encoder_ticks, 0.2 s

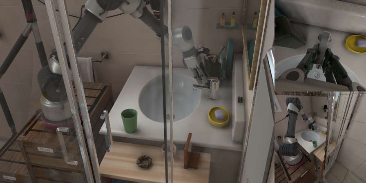R joints -40 36 102 -33 24 -107, 856 264 106, 42 5 -91, -7 -99 -9, 23. Camera 925 -1038 878, -25 80 -54, 96 25 -7
1599,2457,3212,1667,2322,835,23

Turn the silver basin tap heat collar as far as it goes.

1594,2463,3199,1688,2317,926,19
